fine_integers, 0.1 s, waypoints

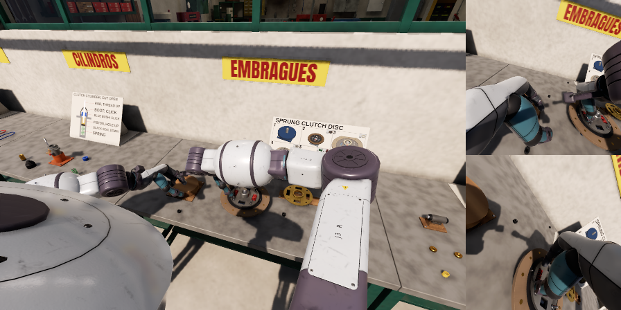R 753 -10 73, -4 -42 -91, 99 -12 1, 21, tips 22 29 154, 23 87 155, 8 54 92. L 667 181 121, 17 -69 -71, -97 -25 0, 26, tips 21 -26 153, 22 -91 155, 9 -55 93. Base. Camera 113 -175 704, 80 20 -57, 23 -97 -2
75330,-1002,7262,21015,18607,-4510,2105,2190,2915,15357,2261,8709,15484,827,5409,9247,66736,18100,12068,20008,-15518,8278,2645,2088,-2570,15329,2199,-9053,15502,863,-5456,9256,0,0,0

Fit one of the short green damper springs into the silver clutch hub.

75331,-1003,7361,21014,18608,-4511,2047,2190,3115,15357,2262,8506,15483,802,5435,9223,66714,18076,12036,20008,-15518,8278,2687,2104,-2567,15326,2154,-9049,15515,803,-5443,9274,-7,-38,-4
